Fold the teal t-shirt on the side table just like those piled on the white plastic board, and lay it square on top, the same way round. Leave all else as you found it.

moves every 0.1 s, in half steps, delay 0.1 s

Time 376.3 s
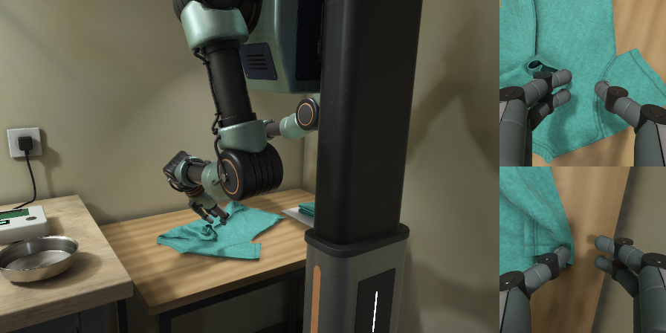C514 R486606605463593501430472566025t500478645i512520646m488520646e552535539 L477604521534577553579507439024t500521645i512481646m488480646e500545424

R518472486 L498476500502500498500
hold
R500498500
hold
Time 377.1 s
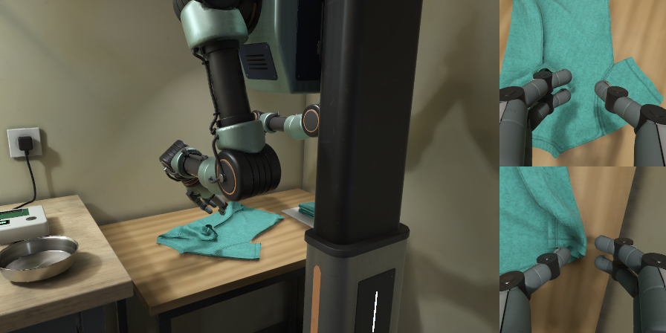C514 R489601602465594497429476566025t500478645i512520646m488520646e554536538 L476599521535576554579507439024t500521645i512481646m488480646e500545424

hold
hold
R498498496
R493498487498500502500t500509500i500491500m500492500
R488498479496500504500t500503499i500498499m500498499
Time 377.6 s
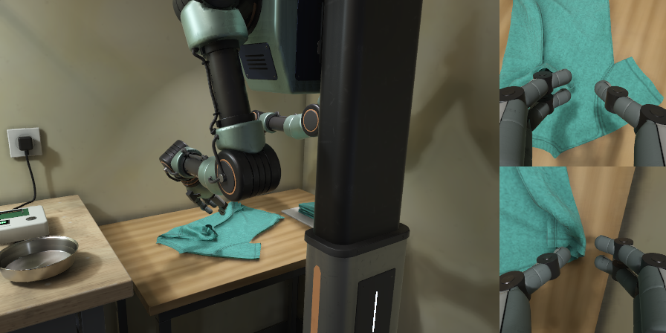C514 R489601602465594497429476566024t500479645i512520646m488520646e553536538 L476599521535576554579507439024t500521645i512481646m488480646e500545424

R483500470493500507500t500512496i500491497m500491497
R480500464493498509500t500504500i500495500m500496500
R478502459493498511500t500502501i500498501m500498501
R478504459491498511500t500500502i500499502m500499502
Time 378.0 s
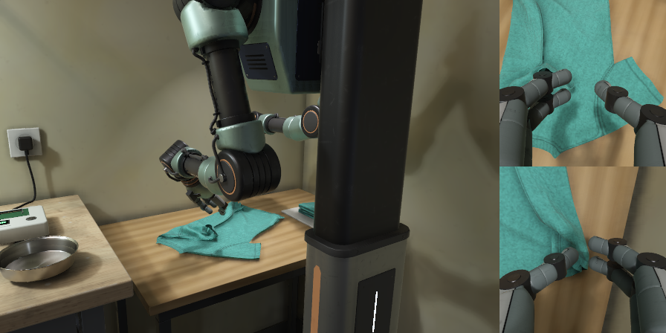C514 R485601596460591492430475567007t500488644i512512646m488513645e553538535 L476599521535576554579507439024t500521645i512481646m488480646e500545424

R476510459491500511500t500501500i500499500m500500501
R477514457491500511500t500512495i500490496m500491497
R479520457491498511500t500501500i500498500m500498500
R480526460491498511500t500504499i500496499m500496499
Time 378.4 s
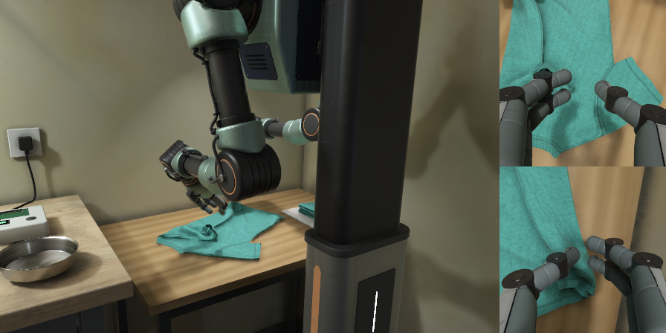C514 R481603589454588487432474568003t500490644i512510646m488511646e553539532 L476599521535576554579507439024t500521645i512481646m488480646e500545424

R482532464493498511500t500495503i500504502m500503502
R484536466495498509500i500502501m500502501
R485536470497498510500
R487536474497498508500
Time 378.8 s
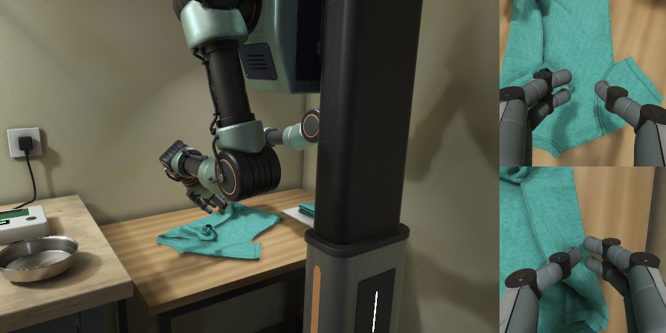C514 R476609581448584482432473569002t500490645i512509646m488510646e553539530 L476599521535576554579507439024t500521645i512481646m488480646e500545424

R490532479499498506500t500499500
R494530485499498506500
R504536496
R513538510502500498500
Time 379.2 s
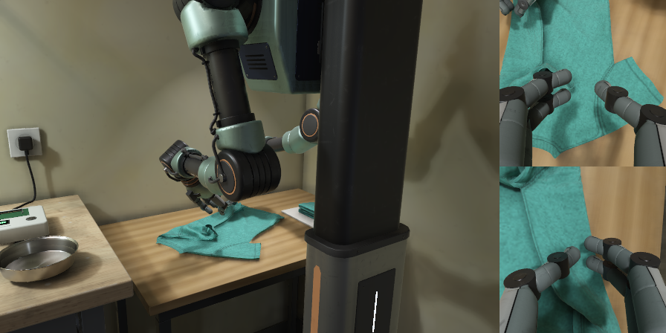C514 R474618576444580479433471568005t500489645i512510646m488511647e551538532 L476599521535576554579507439024t500521645i512481646m488480646e500545424

R518528518505502494500
R520514520507504495500
R521502525507504493500
R523498525507502493500
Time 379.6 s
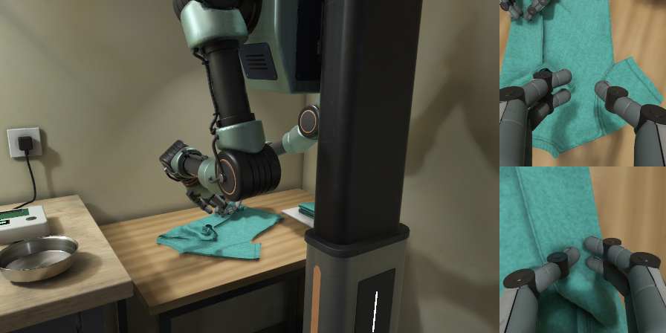C514 R477623580446583483433471568005t500488645i512510646m488511647e552537535 L476599522535576554579507439024t500521645i512481646m488480646e500545424

R525496529507502493500
R525498529507502493500
R527496531507504493500
R527498531507504493500
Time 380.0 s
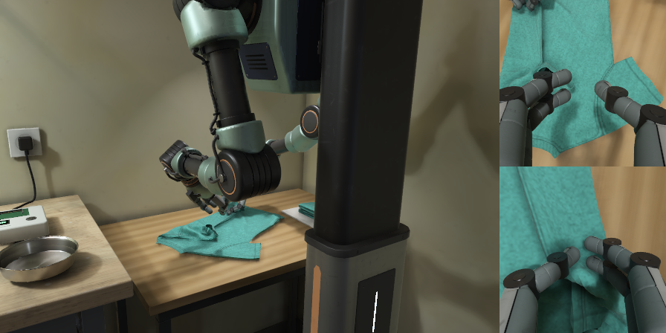C514 R482623586450586487433471568005t500488645i512510646m488511647e553537536 L476599521535576554579507439024t500521645i512481646m488480646e500545424

R529498531507502495500
R526498533507502495500
R528498533507504493500
R529498531507504493500
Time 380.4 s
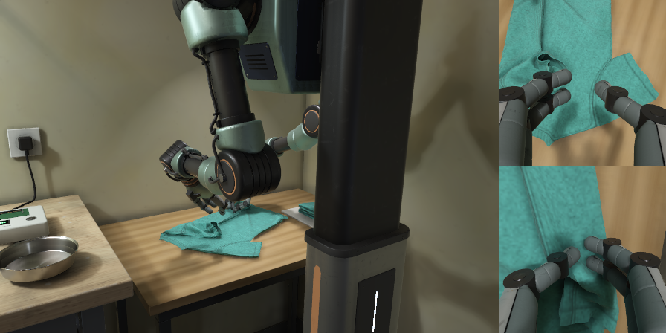C514 R488623594454589493433471568005t500488645i512510646m488511647e555536539 L476599521535576554579507439024t500521645i512481646m488480646e500545424

R527496531507502493500
R525496531507502493500
R525496531507502495500
R527500529504502496500
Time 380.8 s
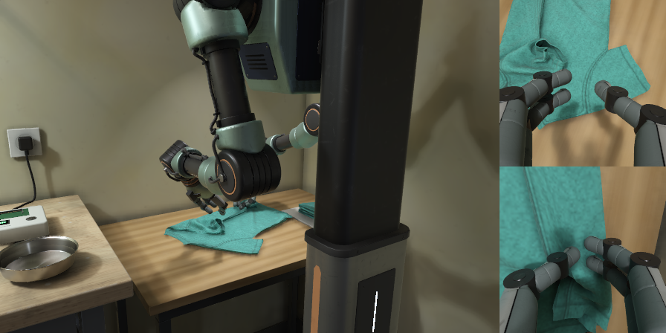C514 R492623600458591497433471568005t500489645i512510646m488511647e556535541 L476599521535576554579507439024t500521645i512481646m488480646e500545424

R523498527504502496500
R520496522
R518490516503502494500
R517478512501502494500
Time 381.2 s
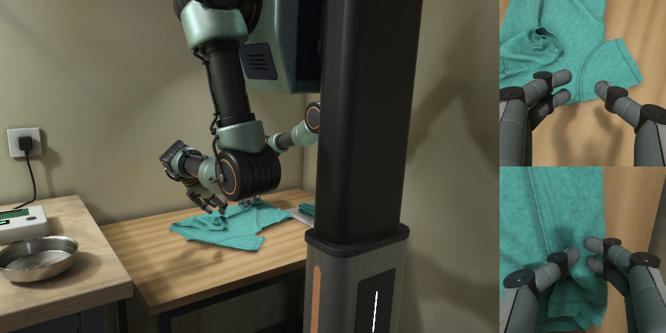C514 R497623606460592500433471568005t500489645i512510646m488511647e557534545 L476599521535576554579507439024t500521645i512481646m488480646e500545424

R516460498499502492500
R520444484497500490500
R524430468495500489500
R527424457493500487500
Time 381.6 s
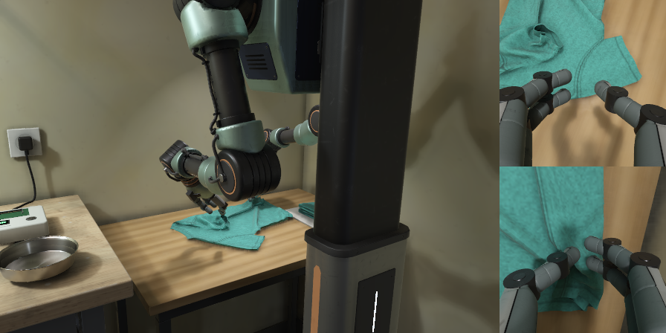C514 R501616606466594500432475569005t500488645i512510646m488511647e560537541 L476599522535576554579507439024t500521645i512481646m488480646e500545424

R534424446491502487500
R537430438491502487500
R542446434491500487500
R541462438489500489500
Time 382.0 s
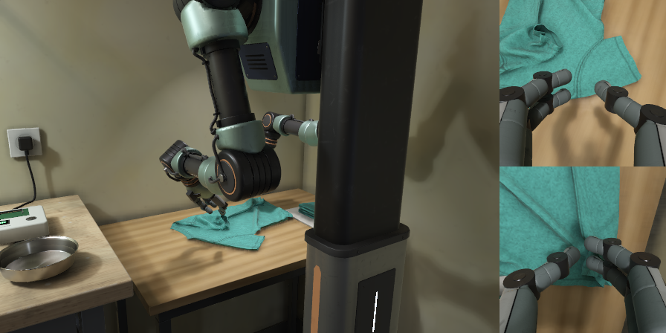C514 R509600595475597496431485571005t500488645i512510646m488511647e566544528 L476599521535576554579507439024t500521645i512481646m488480646e500545424

R538476446489500491500
R533484457491500493500
R519492476494498495500
R507498491
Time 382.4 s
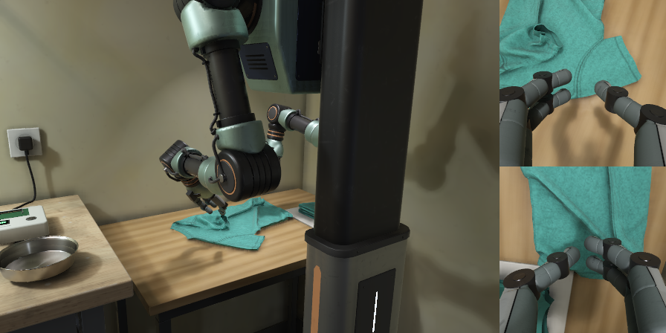C514 R516595585481598490430494571005t500488645i512510646m488511647e569546523 L476599521535576554579507439024t500521645i512481646m488480646e499545424

hold
hold
R491500493498504504500t500495500i500505500m500504500 L495500506500502502500
R481502488493506507500t500489500i500511500m500510500 L489502511498502502500
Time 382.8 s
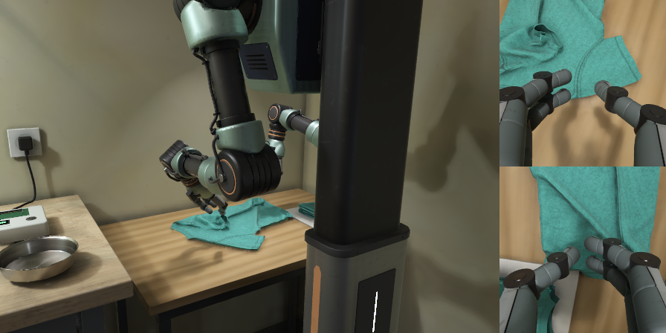C514 R516595584481598489430495571005t500488645i512510646m488511647e569546524 L476599522535576554579507439024t500521645i512481646m488480646e499546424

R474504483491508511500 L484504518496504502500
R470506484490508513500t500494500m500507500 L482506520496504502500
R468508482488510515500 L479506522496506504500
R464508480488510517500 L479506522496506504500
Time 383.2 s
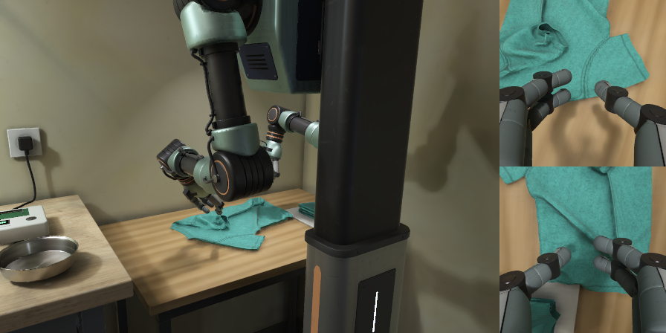C514 R510597581473595484434494575025t500478645i512520646m488520647e568546523 L473601525535578551577506437024t500521645i512481646m488480646e495548430

R462508478488512517500 L477508524496506504500
R457510475486512519500 L475508527496508504500
R455512475486512521500 L475510527493508505500
R453514474486512521500 L475510529493508505500
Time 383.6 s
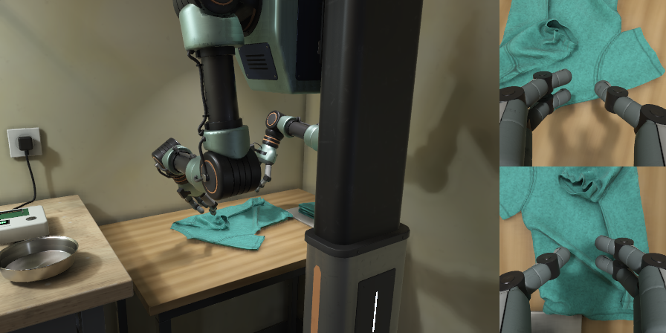C514 R502599577460589477442495581026t500478645i512521646m488521647e567546522 L468603531536581546574506433024t500521645i512481646m488480646e488549438

R451516472484514520500 L477512530493506505500
R447518472484514520500 L477512530494508503500
R445520472482512518500 L477514530494508503500
R443522471478508518500 L477516530493508505500
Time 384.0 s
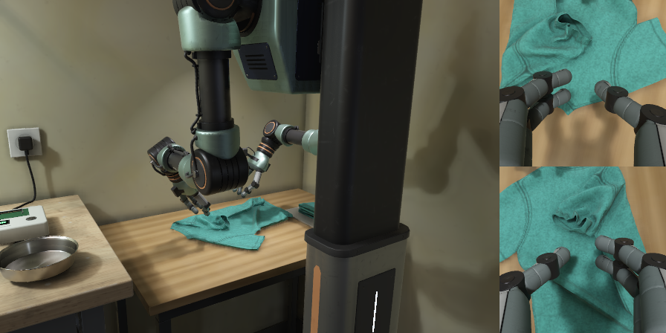C514 R491603571446579472450497587026t500478645i512521646m488521647e565546521 L462606537536584540570504428024t500521645i512481646m488480646e482549447

R441524473478508518500 L479516530495506506500
R445526474478508516500 L480516530497506508500
R451526474478506516500 L483520526499506510500
R458526479478506516500 L485522524501506510500
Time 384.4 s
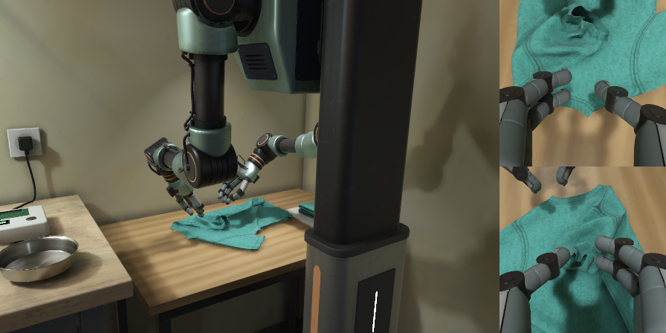C514 R478608565436567463455506589026t500478645i512521646m488521647e559543526 L458610543534587536566505425024t500521645i512481646m488480646e478548456

R466526482484506514500 L488522521503504510500
R476526485494504513500 L490524519503504510500
R483524488513502514500 L494528515503504508500
R491522491529502513500 L495528511503504508500
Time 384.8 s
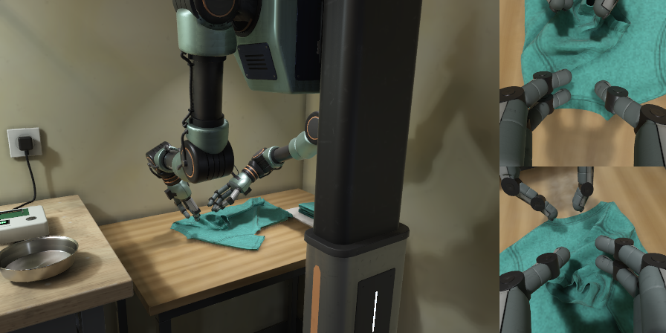C514 R471613562428557460457509590026t500478645i512521646m488521647e555540530 L455615548529589536563510423024t500521645i512481646m488480646e477547460

R497520492533502510500 L497530506503502508500
R501518494531500510500 L500530502503502508500
R502516496529500509500 L500530500
R502516498523500507500 L500526500
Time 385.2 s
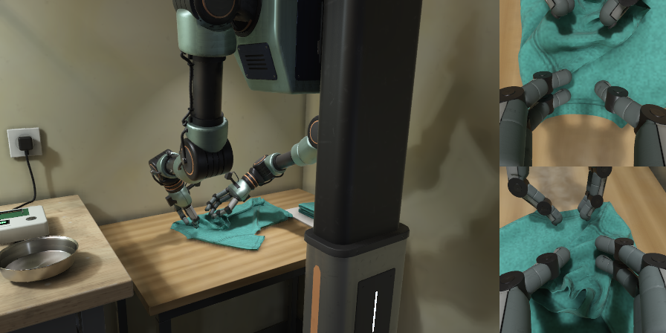C514 R470617561424558471457488590026t500478645i512521646m488521647e557543524 L454621549526589537561514422024t500521645i512481646m488480646e477547461

R504516498516502502500 L500516500
R506514499506502497500 L500506498
R512510499503502492500
R515502506503502488500
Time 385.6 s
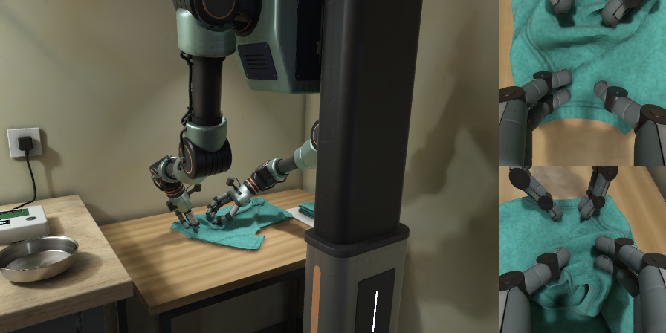C514 R471621561423560479458477588026t500478645i512521646m488521647e558544520 L454625550525589537561515422023t500520645i512481646m488480646e476546462

R523500507504502486500 Lt500501501
R527498507504504486500
R532500506504504486500 Lt500502501
R531500508504504486500
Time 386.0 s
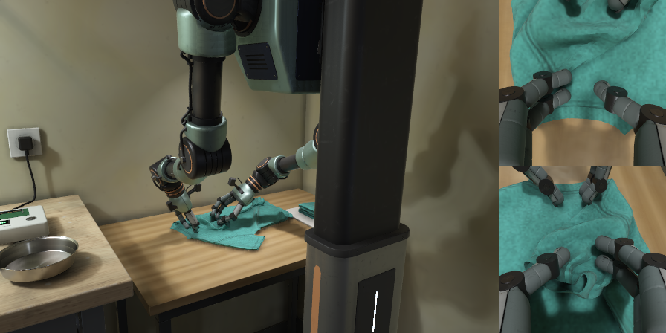C514 R476622563429568482458479588026t500478645i512521646m488521647e561546516 L454625550525589537561515422023t500520645i512481646m488480646e476546462

R533500508504502486500
R533498508504502484500
R533498508504502484500 Lt500502501
R533498508504504486500
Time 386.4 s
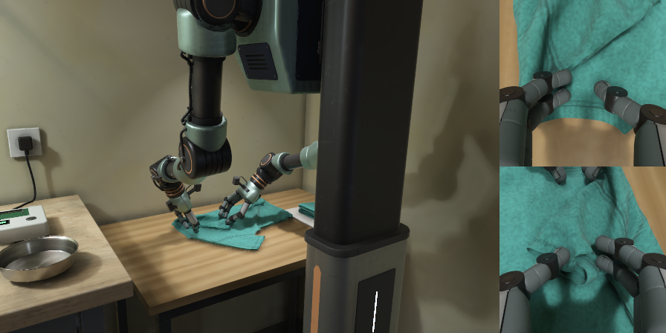C514 R483622565436575485457481588026t500478645i512521646m488521647e564547514 L454625550525589537561515422023t500521645i512481646m488480646e476546463

R534500506503502488500
R534500506503502490500 Lt500502501
R529496507503502492500
R528494505501500494500
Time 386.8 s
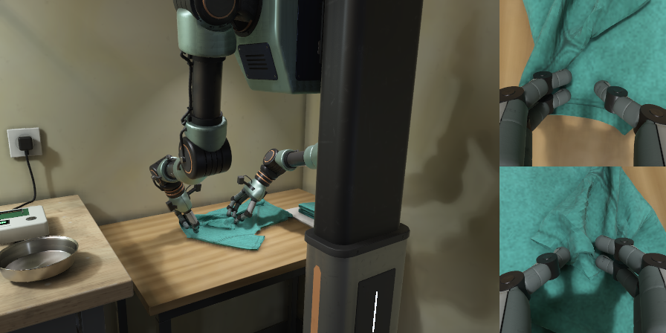C514 R489622566441580488458482589026t500478645i512521646m488521647e566548512 L454625550525589537561515422023t500521645i512481646m488480646e476546463

R523486507501500494500 Lt500503501
R519474506
R519456506502502496500
R525440509501502494500
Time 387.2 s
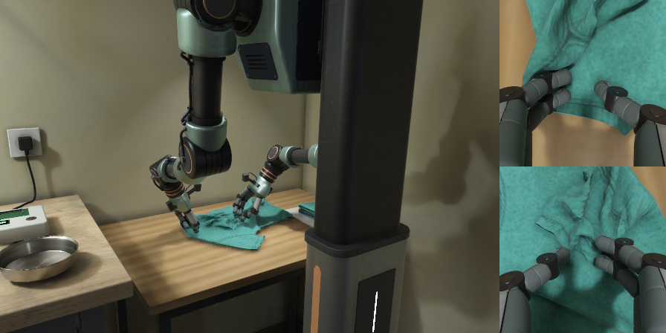C514 R495619568444582489457483589026t500478645i512521646m488521647e570548510 L454624550525589537561515422024t500521645i512481646m488480646e476546463

R530430516501500492500
R538430520501500490500
R544438523504502486500
R546448523504502484500
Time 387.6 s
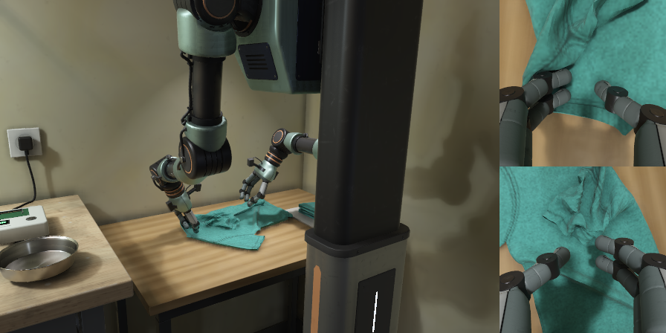C514 R500607571449585491457484589026t500478645i512521646m488521647e573549510 L454624550525589537561515422024t500521645i512481646m488480646e476546463

R530468516
R511488505500500496500
R500498500
hold
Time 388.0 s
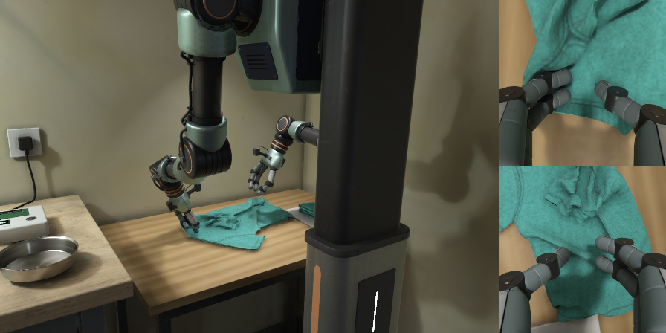C514 R507600575455589493457486589026t500478645i512521646m488521647e576549512 L454624550525589537561515422024t500521645i512481646m488480646e476546463

hold
hold
hold
R500500498
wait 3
L495502489
L490502483
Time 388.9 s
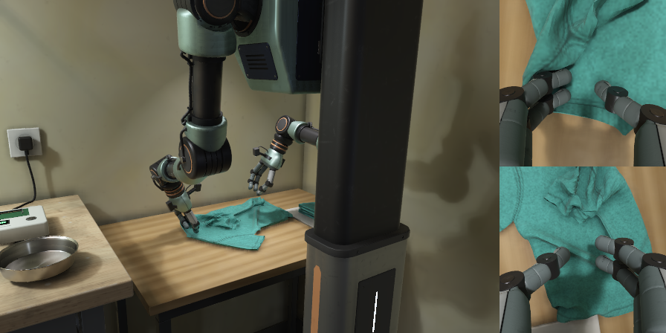C514 R507600575455589493457486589026t500478645i512521646m488521647e575549512 L454624550525589537561515422024t500521646i512481646m488480646e476546462

L485504474500498500500
L483504470500496500500
L482502468
L478502465498496500500
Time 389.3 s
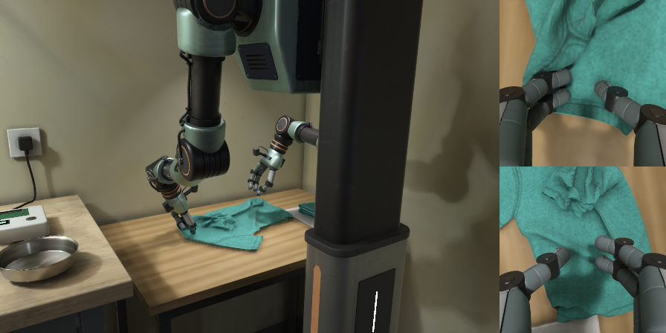C514 R507600575455589493457486589026t500478645i512521646m488521647e575549512 L451624546525589537562515423024t500521646i512481646m488480646e474547458

L476502463
L476502461500496502500
L474502459500496502500
L472502459500496500500
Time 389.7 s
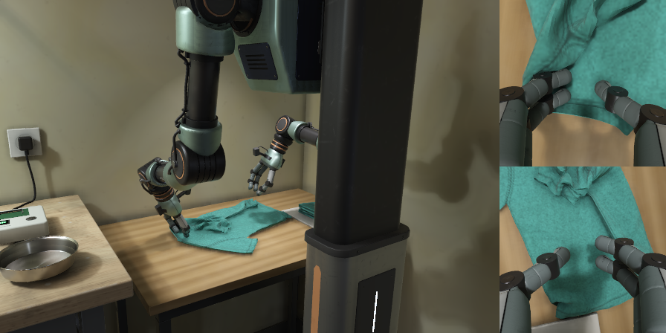C514 R507600575455589492457486589026t500478645i512521646m488521647e575549512 L447624540524590538564515424024t500521646i512481646m488480646e473548454

L472504459500496500500
L474502459500496500500
L474502459500496500500
L472502459500496500500
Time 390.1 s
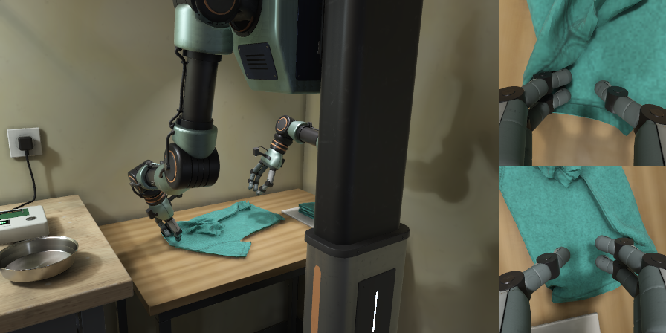C514 R507600575455589493457486589026t500478645i512521646m488521647e575549512 L441624533523589538566515426024t500521646i512481646m488480646e470549447

L474502459500496502500t500502500
L476502461500496502500
L478502463500496500500
L476502465500496500500
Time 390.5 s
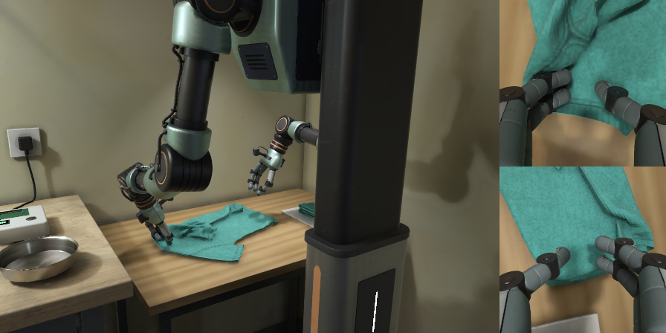C514 R507600575455589493457486589026t500478645i512521646m488521647e575549512 L435624525521589539568515429024t500521645i512481646m488480646e466548438

L480502467
L482502468498498500500
L485502472498498500500t500502501
L487500476500498502500
